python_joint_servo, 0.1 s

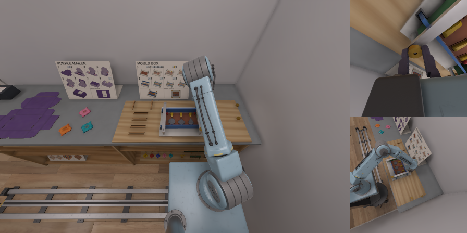R joints -20 54 -32 91 22 53 85, 630 7 92, 0 0 -100, -81 58 0, 25. Torso joints 523. Base. Head 0 54. Camera 13 184 741, 59 0 -81, 0 -100 0
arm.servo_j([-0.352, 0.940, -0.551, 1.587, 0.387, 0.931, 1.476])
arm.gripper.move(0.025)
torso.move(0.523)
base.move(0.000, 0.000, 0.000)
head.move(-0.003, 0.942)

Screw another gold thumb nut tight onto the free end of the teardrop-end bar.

arm.servo_j([-0.424, 0.976, -0.684, 1.611, 0.514, 0.985, 1.834])
arm.gripper.move(0.016)
